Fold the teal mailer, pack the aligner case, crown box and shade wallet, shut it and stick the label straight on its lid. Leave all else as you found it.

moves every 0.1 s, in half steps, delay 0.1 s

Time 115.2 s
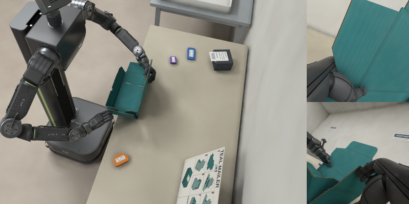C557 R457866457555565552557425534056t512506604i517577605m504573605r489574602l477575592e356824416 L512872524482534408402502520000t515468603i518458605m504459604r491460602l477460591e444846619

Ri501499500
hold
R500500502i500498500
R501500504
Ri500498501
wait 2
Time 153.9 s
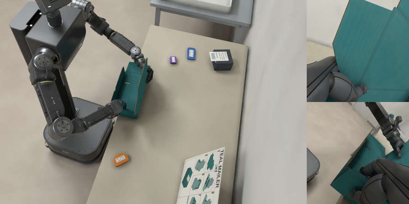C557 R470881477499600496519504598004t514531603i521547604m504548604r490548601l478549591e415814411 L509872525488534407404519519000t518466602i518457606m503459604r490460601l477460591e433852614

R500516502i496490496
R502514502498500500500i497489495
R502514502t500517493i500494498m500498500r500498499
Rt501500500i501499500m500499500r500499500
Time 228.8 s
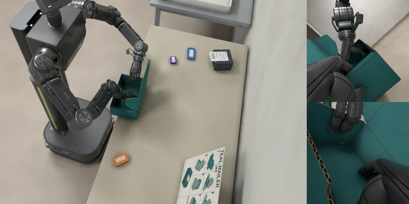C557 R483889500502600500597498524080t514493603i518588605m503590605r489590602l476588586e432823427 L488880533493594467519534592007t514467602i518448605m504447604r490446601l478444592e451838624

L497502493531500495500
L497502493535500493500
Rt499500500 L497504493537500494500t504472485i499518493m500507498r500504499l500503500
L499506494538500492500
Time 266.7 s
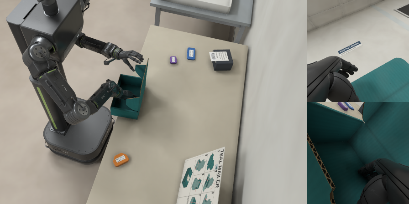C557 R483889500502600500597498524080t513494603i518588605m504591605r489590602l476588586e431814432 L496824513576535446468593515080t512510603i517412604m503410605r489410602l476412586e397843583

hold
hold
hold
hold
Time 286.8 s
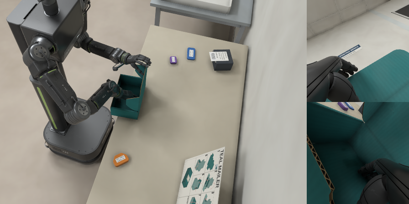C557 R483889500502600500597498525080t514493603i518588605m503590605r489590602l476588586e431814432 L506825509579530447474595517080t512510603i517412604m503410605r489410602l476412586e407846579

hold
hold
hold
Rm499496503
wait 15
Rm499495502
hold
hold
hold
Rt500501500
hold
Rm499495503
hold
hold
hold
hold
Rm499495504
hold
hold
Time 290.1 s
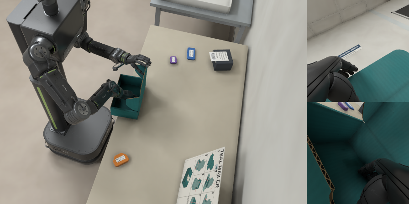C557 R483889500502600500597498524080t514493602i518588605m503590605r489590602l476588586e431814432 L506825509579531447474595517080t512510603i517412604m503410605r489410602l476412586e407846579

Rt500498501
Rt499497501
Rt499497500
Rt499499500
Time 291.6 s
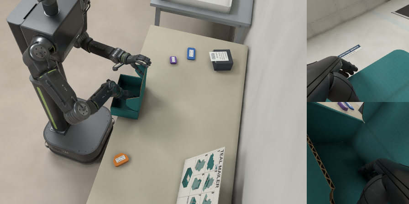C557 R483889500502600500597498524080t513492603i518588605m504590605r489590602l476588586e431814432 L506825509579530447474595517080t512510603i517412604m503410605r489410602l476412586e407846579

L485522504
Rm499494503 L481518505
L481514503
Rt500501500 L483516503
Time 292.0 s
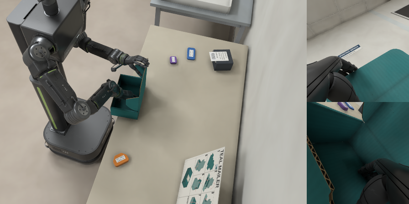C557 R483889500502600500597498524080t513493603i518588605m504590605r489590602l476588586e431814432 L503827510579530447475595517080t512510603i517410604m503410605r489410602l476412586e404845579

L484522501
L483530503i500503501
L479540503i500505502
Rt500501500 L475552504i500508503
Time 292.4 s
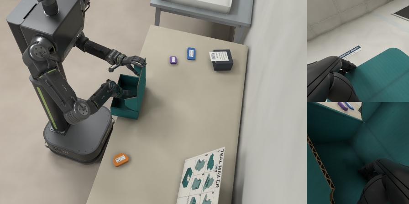C557 R483889500502600500597498524080t513493603i518588605m503590605r489590602l476588586e431814432 L499829510579529447476596516080t512510603i518405601m503408605r489408601l476410584e400844580

L474562510507500509500i500510504m500504501
Rm499492502 L477570519513500520500i500514506m501507501r501506502
L482562522519500531500i500515506m501508501r501507503l500506504
Rt501501500 L481546519522500538500i499513505m500505501r500503501l500504502
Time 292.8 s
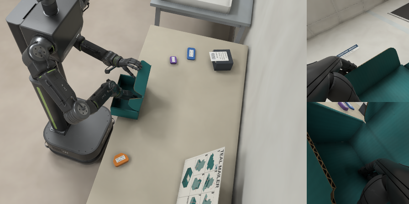C557 R483889500502600500597498524080t513493603i518588605m503591605r489590602l476588586e431814433 L494837512578535448472594520080t512511603i519407603m504410605r490410602l476411585e395843582

L479538515526500541500i498512504r499500500l500501500
L478536513528500543500i498509502m500499500r500499499l500499499
L482534509528500543500i498507502l500499500
Rm499492504 L489532508528500543500i498504501m500498500r500499500
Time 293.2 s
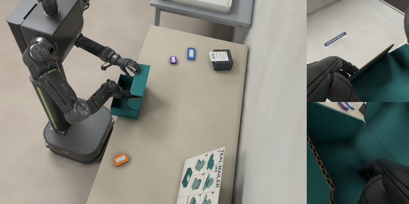C557 R483889500501600500597498525080t513493603i518588605m503591604r489590602l476588586e431814432 L490844515568557454453582532080t512510603i519416606m504412605r490411602l477413586e391841587

L486518510523506534500i498502500
Rm499491504 L475496516515516523500i498500500l500499500
L475474518508524511500i498499500
L485456518503532505500i499497499
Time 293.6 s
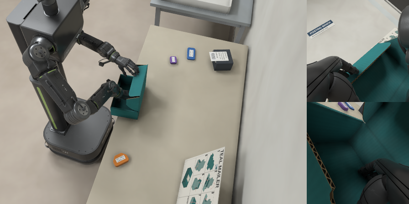C557 R483889500502600500597498525080t513493603i518588605m503591605r489590602l476588586e431814432 L486846517555573459441568544080t512511603i517417606m504409605r489410602l477413586e393841592

L504446515502536502500i499497499
Rm500491503 L520442511500538500500i500497499
L525442508500530500500i500497499
L519446505i500497499
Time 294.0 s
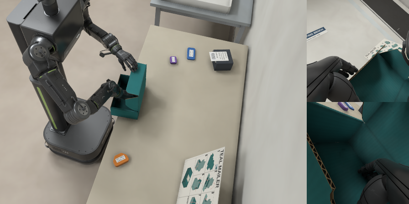C557 R483889500502600500597498524080t513493603i518588605m503590605r489590602l476588586e431814432 L485838519546574451450567555080t512510603i517414605m504410606r489410602l477413586e408839609

Rm500491503 L510460502
L504476499500504500500i501498499
hold
hold
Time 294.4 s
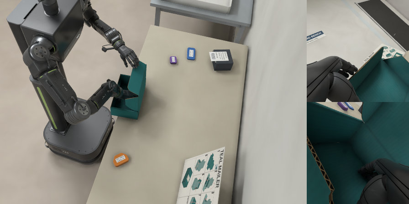C557 R483889500502600500597498524080t513493603i518588605m503589605r489590602l476588586e431814432 L486831519543574448453567558080t512511603i517412605m504410606r489410602l477413586e418836615

hold
hold
hold
Rm499492503
Rt500502501
hold
hold
hold
L502500498
Rt500501500
Rm500493503
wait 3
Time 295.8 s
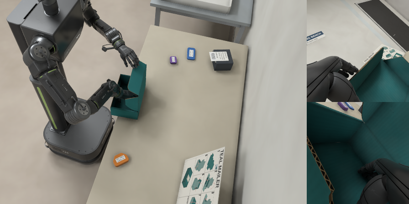C557 R483889500502600500597498524080t513493603i518588605m503590605r489590602l476588586e431814432 L486831519542574448454567558080t512511603i517415605m504410606r489410602l477413586e419836615

hold
hold
hold
hold
hold
hold
hold
hold
hold
hold
Rt499501500
Rm500494503
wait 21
Rm500494503
hold
hold
hold
hold
hold
hold
hold
hold
hold
hold
hold
hold
hold
hold
hold
hold
Rm500495503
hold
hold
hold
hold
hold
hold
hold
hold
hold
hold
hold
hold
hold
hold
hold
hold
hold
R497512495 L544494517508498511500t500498501i501500500m500502500r500502500l500502501
R498500498498502510500 L581488537515498523500t500493501i500506500m500508500r500508500l500506503
R506496501499514504500t500499500 L605488565523500532500t500488501i500509500m500512500r500512500l500504502
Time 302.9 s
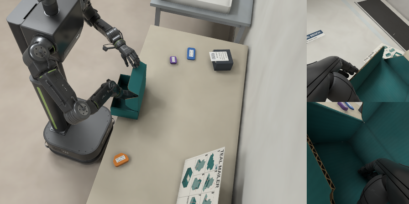C557 R483889500502600500597498524080t513494603i518588605m504591606r489590602l476588586e431814432 L489831520541576449452565559080t512510603i518416606m504412606r489411602l477415587e421836616

R515494508498526498500t500497501m499493502 L602496587527504533500t500490501i500506500m500506500r500506500l499502501
R516492513499536492500t500496501m498494501 L587510601528510525500t500491503i500499501m500499500r500503500l499500500
R516490515500540488500t500497500m498498500 L574524607526514514500t500506499i500500499m500501500r500502500l499502501
R516488515500542486500m500502499e502530539 L566538610518508499500t500504498i500500499m500504500r500503500
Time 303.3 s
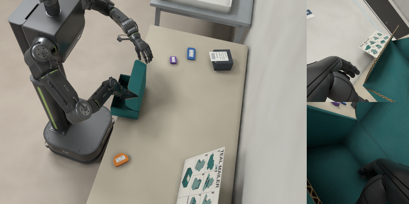C557 R485888501503600500599497511080t512490603i518588605m503584608r489590602l476588586e431816434 L505832534525588461445547569066t512498606i518420607m504418606r489420602l477421590e441824627

R518490515501540484500m500505498e506526541 L559546602508500485500i500499498
R525494508500528488500e509516534 L541538573502496484500t500499499i500501500
R534496501 L520522540t500497500i500502500
R552498494m500502499 Lt500495501i500504501m500502500
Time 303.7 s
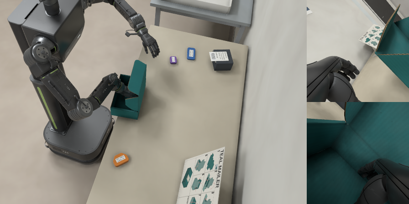C557 R489887504511599498599489491080t512489603i518588605m503588606r489590602l476588586e431820440 L514838549529589465448546572066t513501605i518422605m504423606r489423602l476422591e443808639

R569500487 L500502502t501480500i500510500m500506499
R581502484m501502499 Lt500499500i500499500m500500499
R588500483e538482528 Lt500491500i500505500m500502500
R589500486e539480533 Lt499508499i500495499m500497500
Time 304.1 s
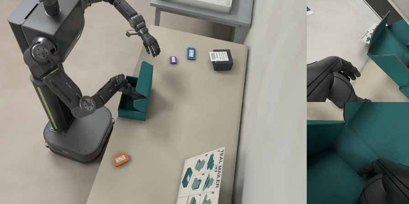C557 R500887502511599498599489490080t512489603i518588605m503590605r489590602l476588586e434819444 L515839550530589465448546572052t513491605i518427606m504426605r489423602l476422591e442807639

R590500484e539480536
R588500483e538482540 Lt500507499
R585500485 Li500498500
R569498487
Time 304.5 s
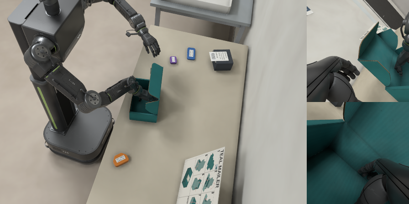C557 R515887500511599498599489490080t512489603i518588605m504590605r489590602l476588586e440816449 L515839550530589465448546572060t512497605i518424605m504424605r489423602l476422591e442807639

R550498490
R527498494
hold
hold
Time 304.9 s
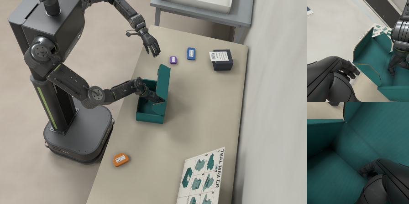C557 R524887498511599498599489490080t512489603i518588605m504590605r489590602l476588586e444815454 L515839550530589465448546572061t513498604i518424605m504424605r489423602l476422591e442808639

Rm499500500
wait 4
L494498499
L492496499
L492496499
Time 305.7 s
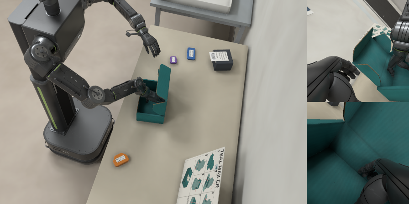C557 R524887498512599498599488490080t512489603i518588605m503590605r489590602l476588586e444815455 L515839550530589465448546572061t513498604i518424605m504424605r489423602l476422591e442808639

hold
hold
hold
R492496499t500501500i500499500m500499500r500498500l500499501 L498520477496498510500t500504500i500496500m500496500r500497500l500497499
R488492500t500508502i500496501m500497500r500496500l500497502 L497544457491496521500t500510500i500491500m500490500r500491500l500493497
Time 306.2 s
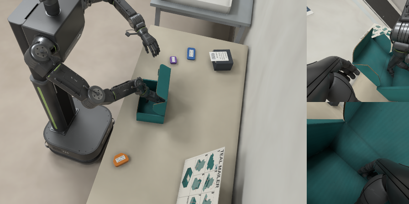C557 R524887498512599498599488490080t512489603i518588605m503590605r489590602l476588586e444815455 L514839550530589465448546572061t513498604i518424605m504424605r489423602l476422591e442807640

R484490499t500502500i500498500r500498500l500499501 L487574441490498525500t500511499i500489499m500488500r500489500l500491496
R484488499t500507502i500501500r500496500l500497502 L473592437492502525500
R484488499t500516502i500497501m500496501 L458598433497508522500
R484482499500500502500t500504500i500500499m500494500r500496500l500497502 L445594427499510520500i500499500
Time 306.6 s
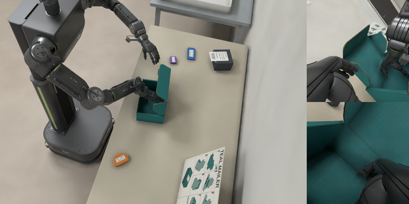C557 R522886498512599498599488490078t512494604i518582606m503587605r489586602l476585587e444815453 L513849543520590461442543569080t512508604i518413605m504412605r489412602l477415587e443816633

R487452494498502514500t500501499i500494499r500496500l500497502 L436582417501514518500
R487416482498504528500t500497499m500495500r500496500l500496502e525444470 L428566406501516516500
R474394470500500538500t500501499i500497498m500495500r500496500l500496502e524426449 L425550399504516515500
R454394456504494541500t500509500i500503500r500496500 L422536393504518513500
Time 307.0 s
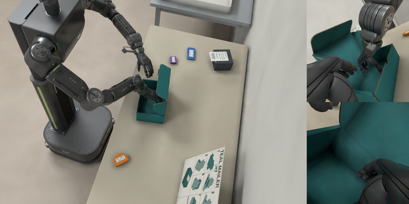C557 R520880498506600497599494489066t513500605i517577606m503581605r490581602l476581589e445811450 L503863530507591460443537573080t512509603i518411604m504411605r489411602l477414587e442826624

R430414440511484536500t500500499i501500500m500498500r500499500l500499500 L422522389506518511500
R413436425518478527500t500499500i500499500m500499500r500498500l500499500 L421512386509518509500
R407462408524472516500 L423508383509518509500
R409482397528470504500 L426506381509518507500
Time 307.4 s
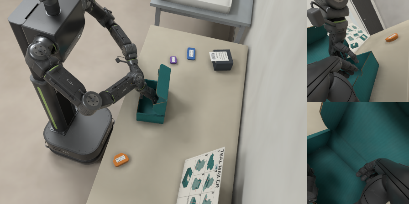C557 R511866489487599501599513495061t513503604i518577606m503577605r490578602l477577591e443801435 L491868513497593463448530580080t512509603i518412604m504411605r489411602l477414587e441834611

R419500386527470494500e384476387 L430510380511516506500
R434512378525474486500e382474402 L436518379512516502500
R453522371516480478500 L446532382514516500500
R470528368506488473500 L457544390515514496500
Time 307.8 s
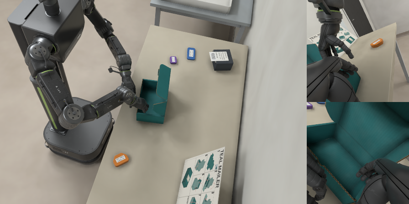C557 R498864472486598513598512513062t512502605i518576605m503577605r490577602l477575592e425798417 L479871493490595469455524586080t512509603i518412604m504411605r489411602l477414587e442841594

R480534369496500471500 L470536422
R484538372488508472500
R479542375480516475500 L492508487
R476544385475520478500 L498500500
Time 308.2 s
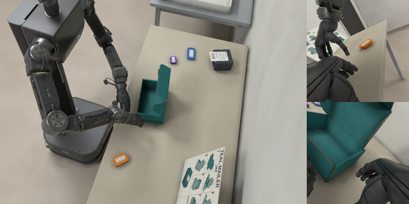C557 R494870451501599514599497516062t512502605i518577605m503577605r490577602l477575592e410797409 L474877479490597476460518590080t513509603i518412604m504411605r489411602l477414587e442843580

R478532420478516484500
R487518455
hold
hold
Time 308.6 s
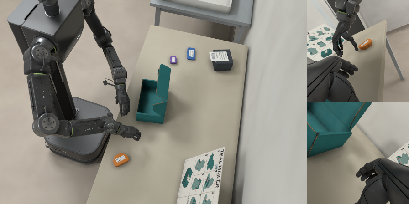C557 R491875435511599502599488509062t512502605i518577605m503577605r490577602l477575592e402800408 L473877478490597476460519590080t513509603i518412604m504411605r489411602l477414587e442843579

hold
hold
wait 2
R499498506 L499500506
L501500506
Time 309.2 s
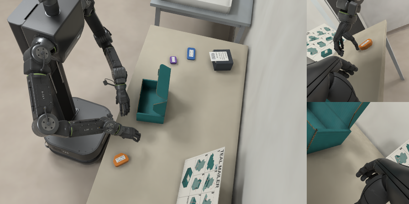C557 R491876435512599501599488508062t512502605i518577605m503577605r490577602l477575592e401800408 L473877478490597476460519590080t513509603i518412604m504411605r489411602l477414587e442843580

hold
hold
R499498504
hold
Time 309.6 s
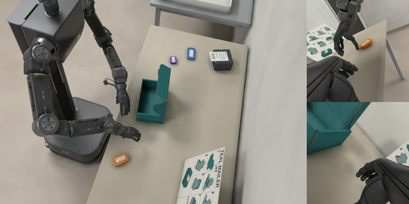C557 R491876435512599501599488508062t512502605i518577605m503577605r490577602l477575592e401800408 L474877479490597476460519590080t513509603i518412604m504411605r489411602l477414587e442843580

hold
R500494502 L498494502
R500482502e502482500 L498484502e497486495
R498470502e502470500 L498470502e497472495
R497464504e502462500 L500464502e499464496
R497472504e502472500 L497472504e500470498
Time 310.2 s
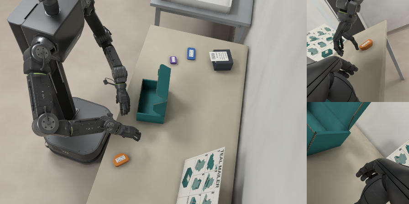C557 R492874435512599501599488508062t512502605i518577605m503577605r490577602l477575592e402798408 L474875479490597476460518590080t513509603i518412604m504411605r489411602l477414587e442841580

Re502484500 Le500484498
hold
L500498502
hold
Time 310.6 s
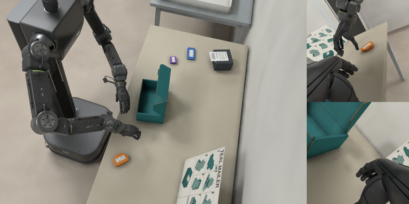C557 R492870435512599501599488508062t512502605i518577605m503577605r490577602l477575592e402795408 L474872479490597476460518590080t513509603i518412604m504411605r489411602l477414587e441837580

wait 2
B500499500
B501493502
B503483504
B506471507
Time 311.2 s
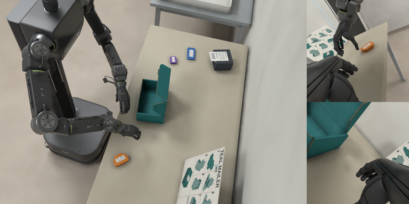C557 R492870435512599501599488508062t512502605i518577605m503577605r490577602l477575592e402795407 L474871478490596476460519590080t513509603i518412604m504411605r489411602l477414587e441837579

B508460509
B509452511
B510446512
B511443513
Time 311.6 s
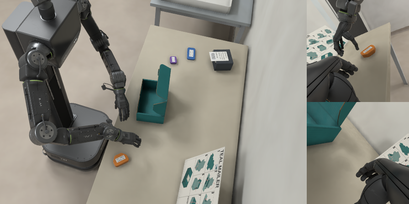C557 R492870422512599501599488511062t512502605i518577605m503577605r490577602l477575592e403795392 L473872465491596475458519589080t513509603i518412604m504411605r489411602l477414587e438837564

B511442514
B511444513
B510448512
B509455511
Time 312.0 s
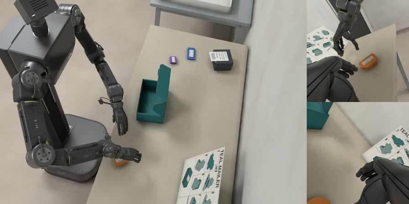C557 R494870401512599502598488515062t512502605i518577605m503577605r490577602l477575592e406795368 L473872443492597475454518587080t513509603i518412604m504411605r489411602l477414587e434837542

B507464509
B505474506
B502486503
hold
